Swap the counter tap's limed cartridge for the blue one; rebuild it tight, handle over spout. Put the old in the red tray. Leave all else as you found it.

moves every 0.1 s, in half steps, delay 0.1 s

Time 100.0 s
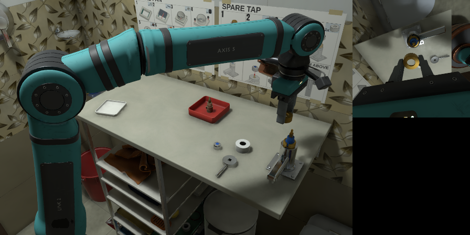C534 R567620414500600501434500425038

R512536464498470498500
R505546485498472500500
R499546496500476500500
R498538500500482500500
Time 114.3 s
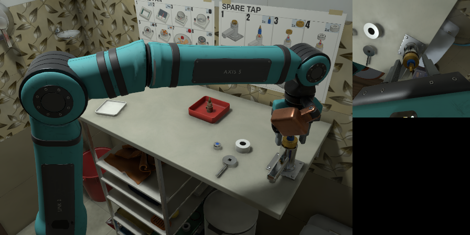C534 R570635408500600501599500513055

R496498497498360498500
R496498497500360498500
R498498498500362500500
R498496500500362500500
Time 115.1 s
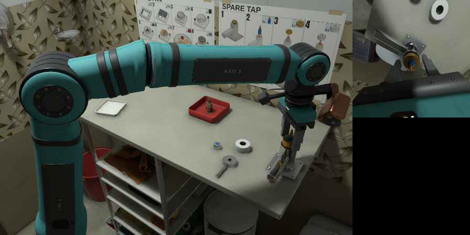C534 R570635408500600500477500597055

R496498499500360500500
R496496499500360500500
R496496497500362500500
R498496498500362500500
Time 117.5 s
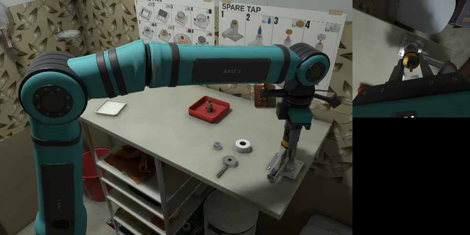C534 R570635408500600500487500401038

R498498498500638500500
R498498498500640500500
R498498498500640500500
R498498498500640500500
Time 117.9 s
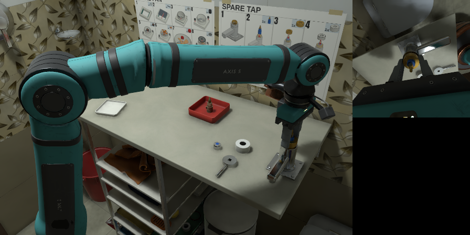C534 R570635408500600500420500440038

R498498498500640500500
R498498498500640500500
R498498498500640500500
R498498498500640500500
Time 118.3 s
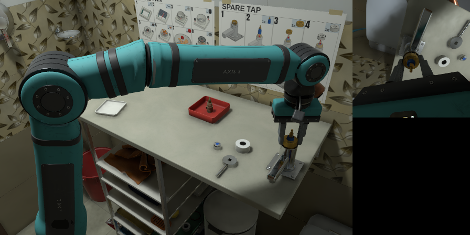C534 R570635408500600500402500520038

R496498497500640500500
R496498497500638500500
R496498497500638500500
R496498497500638500500
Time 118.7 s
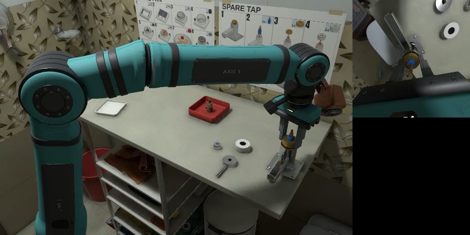C534 R570635408500600500449500586038

R496498497500640500500
R496498497500640500500
R496498497500640500500
R496498497500638500500
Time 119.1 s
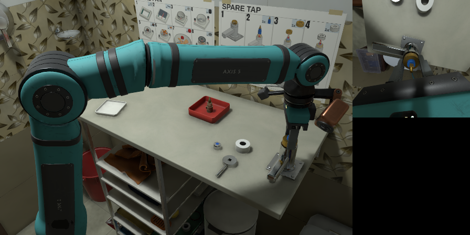C534 R570636408500600500530500595038

R496498497500638500500
R498498500502638500500
R498498500502640500500
R498498500500640500500
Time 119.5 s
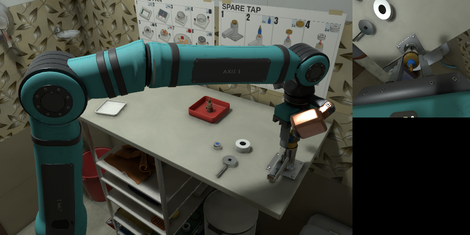C534 R570636408500600500591500542038

R498498500500638500500
R498498500500638500500
R498498498500638500500
R498498498500640500500
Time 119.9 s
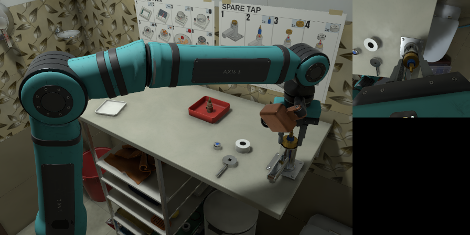C534 R570636408500600500592500461038

R498498498500614498500
R498498498500570498500
hold
hold
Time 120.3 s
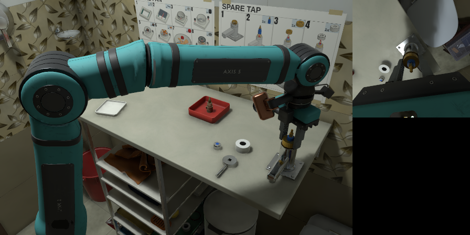C534 R570636408500600500545500411038

hold
R498498500500456500517
R498498500500414500500
R498498500500380498500
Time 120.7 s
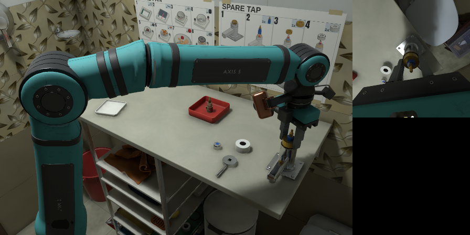C534 R570636408500600500546500411044

R496496499500372498500
R496496497500370498500
R498496498500370500500
R498496498500372500500
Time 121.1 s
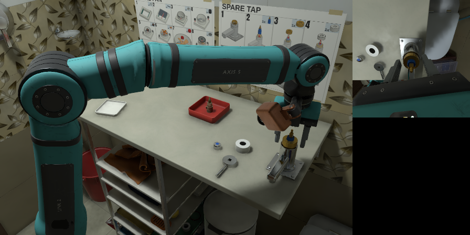C534 R570636408500600500594500466055

R498496500500372500500
R496498499500372498500
R498498500500372498500
R498498500500372498500
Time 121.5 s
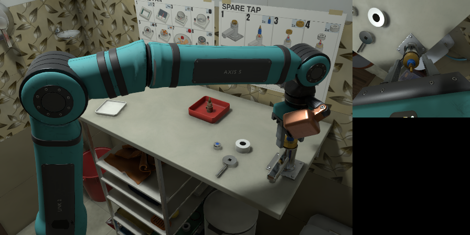C534 R570636408500600500591500542055

R498496500500372498500
R498496500500372500500
R496496497500372500500
R498498498500370498500
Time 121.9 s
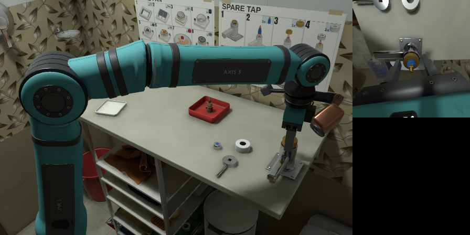C534 R570636408500600500536500593055

R496498497500370498500
R496496499500372498500
R498496500500372500500
R498496500500372500500
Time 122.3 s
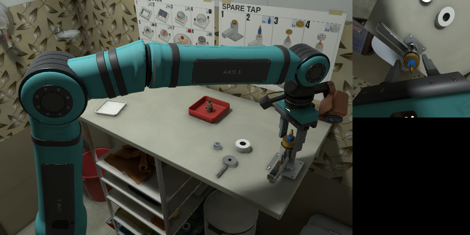C534 R570636408500600500460500592055

R498498498500372500500
R496498497500372500500
R498498500500378500500
R498496500502414500500
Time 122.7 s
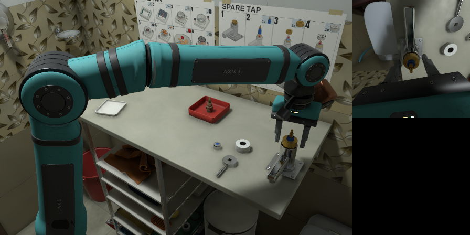C534 R570636408500600500407500538055

R498496500502456500500
hold
hold
hold
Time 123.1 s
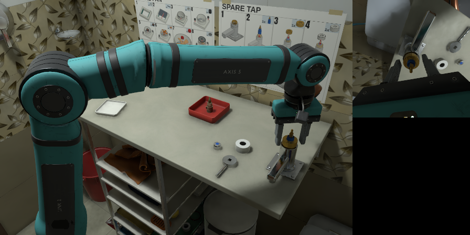C534 R570636408500600500400500500055

R498498500500500500460
R498498500500500500460
R498498498500500500460
R498498498500500498490
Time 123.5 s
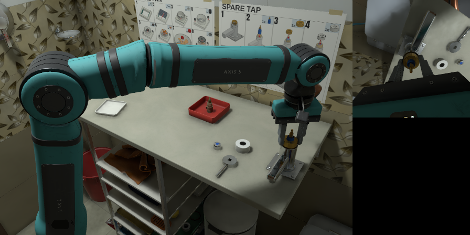C534 R570636408500600500400500500039

R498498498500524500490
R498498498500566500490
R498498500500606500500
R498498500500626500500
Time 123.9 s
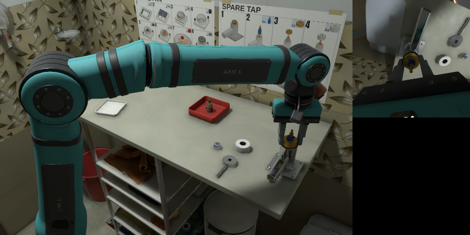C534 R570636408500600500402500522038

R498498500500630500500
R498498498500630500500
R498498498500632500500
R498498498500632500500
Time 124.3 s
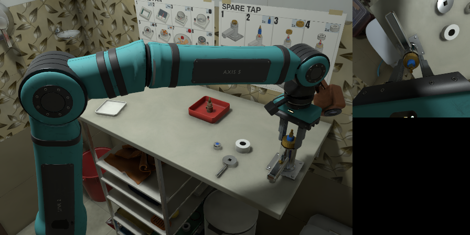C534 R570636408500600500446500584038

R498498498500618500500
R498498498500596500500
R498498498500576500500
R498498498500566500500
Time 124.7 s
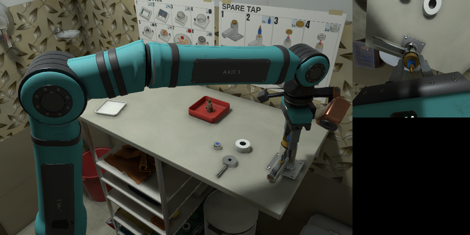C534 R570636408500600500510500599038

R498498498500564500500
R498498498500562500500
R498498498500552500500
R496496499500532500500
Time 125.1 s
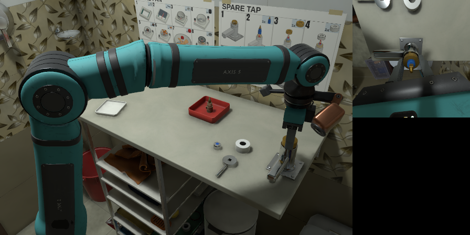C534 R570636408500600500545500589039

hold
hold
R496496497500504500500
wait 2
R496496497500502500516
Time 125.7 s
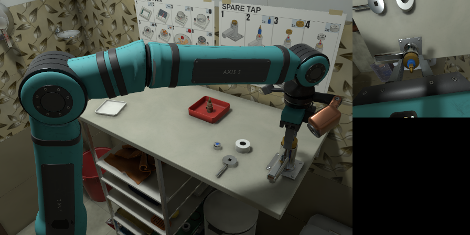C534 R570636408500600500553500585039

hold
hold
R498498500500502500500
hold
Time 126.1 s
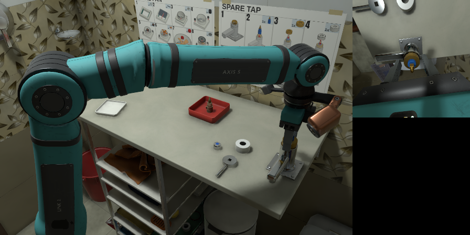C534 R570636408500600500554500584055

hold
hold
R498482500500492500500
R498464500500482500500
R498434500500468500500
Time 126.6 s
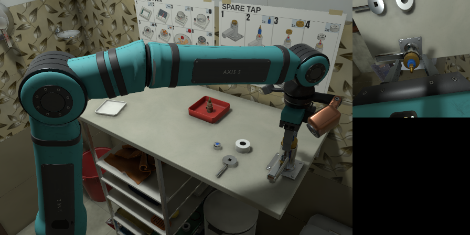C534 R570635408500600500554500584055

R494418499500458500500
R482424509500450500500
R465448524500448500508
R439482546500448500500
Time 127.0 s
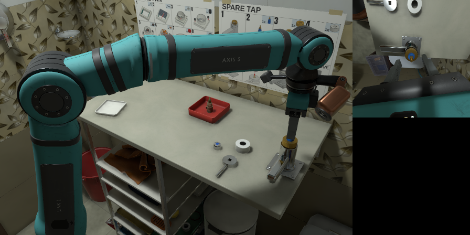C534 R569624409500600500533500594055

R418510563500448500500
R404534573500448500500
R404550575502450500500
R413570568502450500500
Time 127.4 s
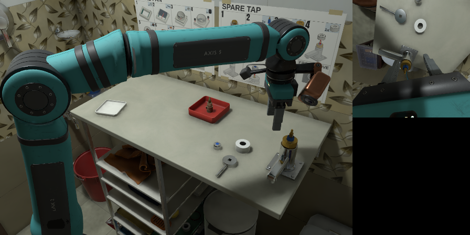C534 R557624418500600499502501600063

R427584556502450500500
R449592538502448500500
R468584523502450500500
R484564509500458500500
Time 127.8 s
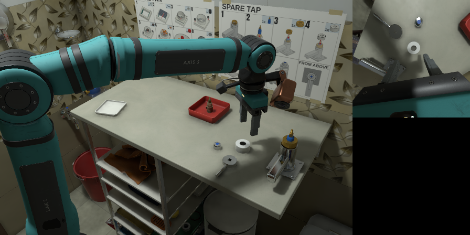C534 R544638429500600500471500596063

R491542505500468500500
R496520501500482500500
hold
hold
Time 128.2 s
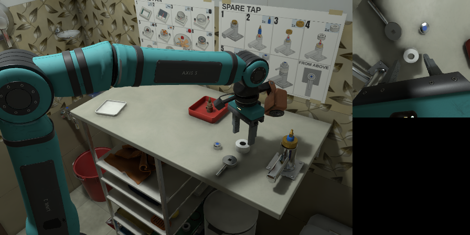C534 R542647430500600500451500587063

R498498498
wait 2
R498504498
R498512498
R498526498
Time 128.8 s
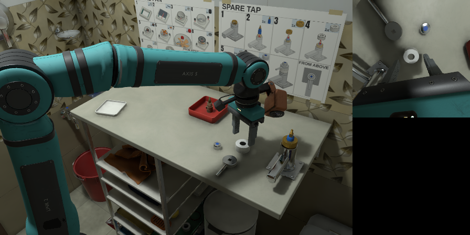C534 R543648430500600500451500587063

R498536500
R496536499
R498530500
R498520498
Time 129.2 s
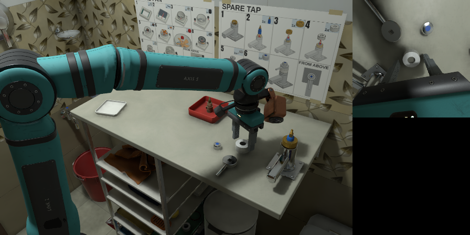C534 R543653430499600500451500587063

R498516498
hold
R498504500
hold
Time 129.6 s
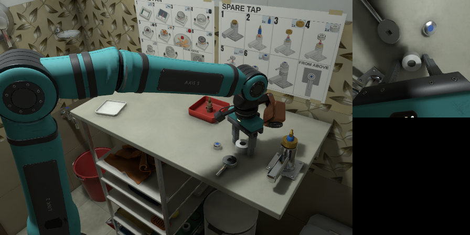C534 R543657430500600500451500587063

R498498500500498498478
hold
hold
hold
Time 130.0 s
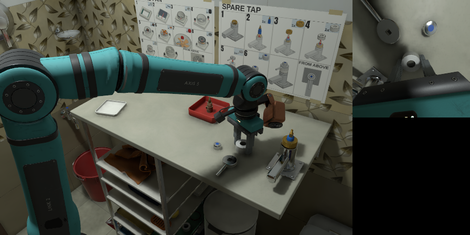C534 R543657430500600500450500587044

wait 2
R496490499
R496480499500498500500
R496464499500494500500
R498448498500492500500
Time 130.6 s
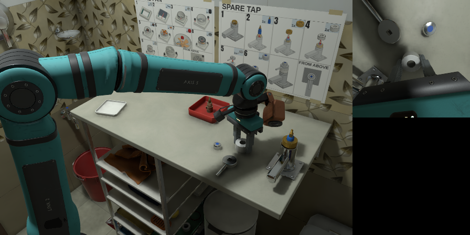C534 R542656430500600500450500586044

R500424498500492500500
R503402494500492500500
R512388488500492500500
R524388476500490500500
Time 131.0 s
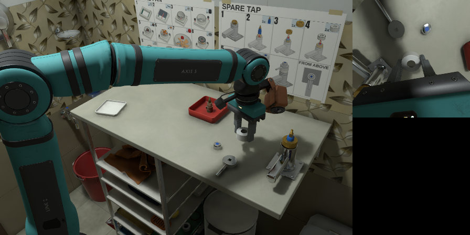C534 R543642430500600500445500584044

R543400461500490500500
R559414449500490500500
R574434438500492500500
R581448433500492500500
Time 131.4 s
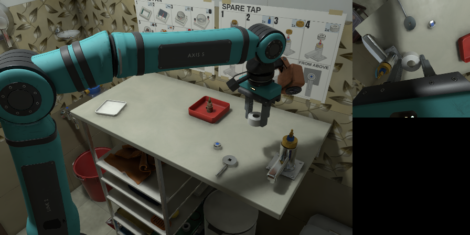C534 R551626423500600500441500580044

R581464431500492500500
R576476436500490500500
R562496446500490500500
R545516461498492500500
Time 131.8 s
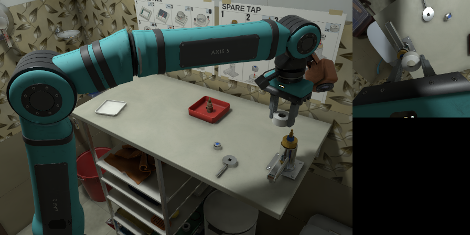C534 R565620412500600501436499577044

R524544478498494500500
R508560489498494498500
R499554496500496498500
R498532500
